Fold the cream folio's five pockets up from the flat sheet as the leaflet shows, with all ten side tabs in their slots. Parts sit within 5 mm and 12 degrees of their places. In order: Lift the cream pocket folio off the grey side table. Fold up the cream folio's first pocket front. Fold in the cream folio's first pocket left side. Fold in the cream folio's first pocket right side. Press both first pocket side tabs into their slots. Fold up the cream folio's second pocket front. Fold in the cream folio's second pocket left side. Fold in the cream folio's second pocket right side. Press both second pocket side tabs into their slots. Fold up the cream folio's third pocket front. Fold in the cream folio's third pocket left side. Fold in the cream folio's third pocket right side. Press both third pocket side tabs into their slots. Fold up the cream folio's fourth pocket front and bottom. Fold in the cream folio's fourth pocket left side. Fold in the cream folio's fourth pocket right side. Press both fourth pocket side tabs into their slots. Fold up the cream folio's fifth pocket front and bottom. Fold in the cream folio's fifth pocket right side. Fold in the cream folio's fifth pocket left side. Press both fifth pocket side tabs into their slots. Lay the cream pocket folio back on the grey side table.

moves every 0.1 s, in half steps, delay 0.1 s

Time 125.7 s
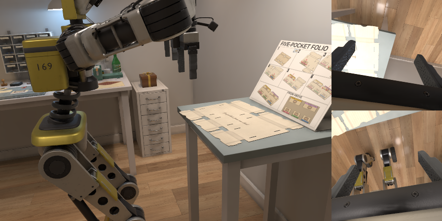C519 R513543460500600500523500403110e499498390 L502539533500600500477500597110e462494592

hold
B500500497
B500500489
B500500478
R500500498 L500500498 B500500467
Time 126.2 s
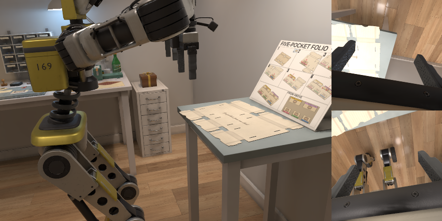C519 R513543458500600500521500402110e498498388 L503539531500600500479500598110e463494591

B500500457
B500500448
L500500498 B500500440
B500500432
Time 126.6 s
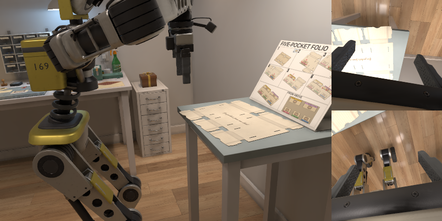C519 R508543445500600500508500400110e486498379 L509539518500600500492500600110e476494585

R498500498 B500500426
B500500423
B500500421
B500500419
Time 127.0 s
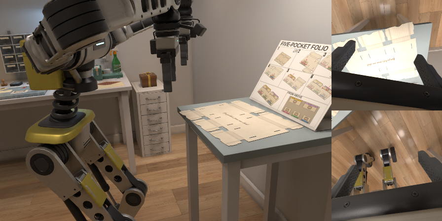C519 R498543425500600500486500401110e462498366 L515539497500600500514500599110e497494569

B500500419
B500500421
B500500425
B500500431
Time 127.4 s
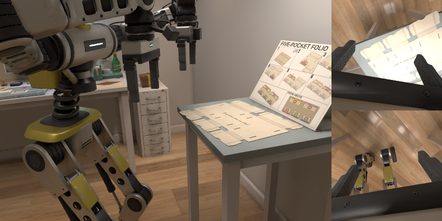C519 R482543407500600500463500407110e433498358 L515539473500600500537500593110e515494547

B500500437
B500500445
B500500454
R502500500 B500500464
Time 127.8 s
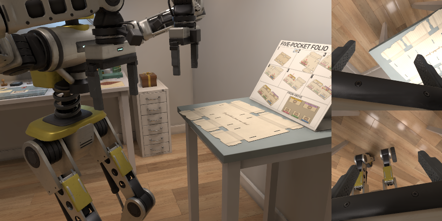C519 R467543396500600500447500415110e409498357 L512539455500600500553500585110e525494527

B500500474
L502500502 B500500485
R502500502
hold
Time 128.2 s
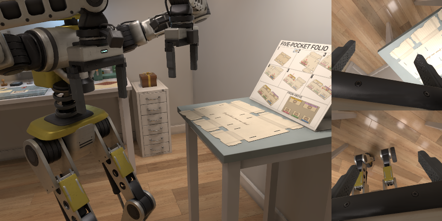C519 R461543393500600500441500419110e399498358 L510539449500600500559500581110e529494518

hold
hold
R496510516524522503460 L505538462474488512460
R493518533549544507460 L511574427450476527460
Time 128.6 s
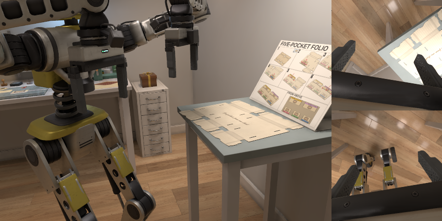C519 R462543393500600502440501420110e400498358 L510540448499600498558502581109e529494518

R496516540559554511460 L518584416439468532460
R500508538559554513460 L519572422437462531460
R503498537559554515468 L520560434439458530461
R508494531559554515500 L524550447441456530500
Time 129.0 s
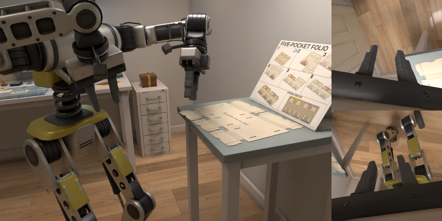C519 R461546402501590543414523455036e394505356 L513556431483587454532548582026e532510527

R510488526558552517500e460524498 L524538461445452532500e488560557
R515482522558552519500 L522528475446452535500e483550560
R520478517558552519500 L518518488450454537500
R522476513558552521500 L516508500454458540500
